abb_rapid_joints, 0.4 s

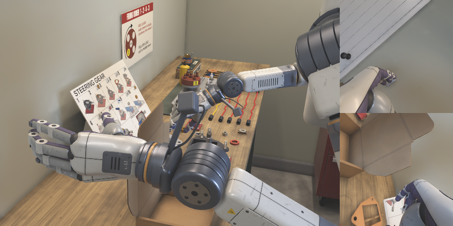R joints 26 47 -51 102 48 -27 -27, 554 -153 159, 48 4 -88, 41 88 26, 35, tips 15 12 124, 15 81 125, 6 43 74, -10 40 66, -21 39 59. L joints -33 18 49 135 54 -24 75, 400 467 458, 91 -40 3, -40 -91 -9, 96, tips 15 12 123, 21 -106 124, 4 -106 125, -13 -107 122, -28 -104 102. Torso joints 928. Base. Camera -20 886 725, 46 -79 -39, -86 -51 2
T_ROB_R: MoveAbsJ [25.5,46.9,-50.6,102.3,47.9,-27.3,-27.2], vmax, fine, tool0;
T_ROB_R: g_MoveTo 35.3;
T_ROB_R: Set_thumb [15.2,12.0,124.1];
T_ROB_R: Set_index [14.8,81.3,125.3];
T_ROB_R: Set_middle [6.1,43.3,74.1];
T_ROB_R: Set_ring [-9.8,40.1,66.0];
T_ROB_R: Set_little [-21.1,39.1,59.4];
T_ROB_L: MoveAbsJ [-32.8,18.4,49.3,135.4,54.1,-23.7,75.4], vmax, fine, tool0;
T_ROB_L: g_MoveTo 96.0;
T_ROB_L: Set_thumb [15.0,12.0,123.1];
T_ROB_L: Set_index [21.1,-105.6,124.2];
T_ROB_L: Set_middle [4.0,-106.2,125.3];
T_ROB_L: Set_ring [-12.6,-106.9,121.5];
T_ROB_L: Set_little [-28.2,-104.4,102.2];
Set_torso [927.9];
Set_base [0.0,0.0,0.0];

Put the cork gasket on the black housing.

T_ROB_R: MoveAbsJ [18.2,32.0,-39.8,98.1,24.4,-40.4,-8.7], vmax, fine, tool0;
T_ROB_R: g_MoveTo 34.9;
T_ROB_R: Set_thumb [15.3,12.1,124.1];
T_ROB_R: Set_index [14.9,81.4,125.3];
T_ROB_R: Set_middle [6.1,43.1,73.7];
T_ROB_R: Set_ring [-9.8,40.1,65.8];
T_ROB_R: Set_little [-21.6,39.2,58.9];
T_ROB_L: MoveAbsJ [-32.7,18.4,49.2,135.4,54.1,-23.7,75.4], vmax, fine, tool0;
Set_base [-0.3,0.0,0.0];
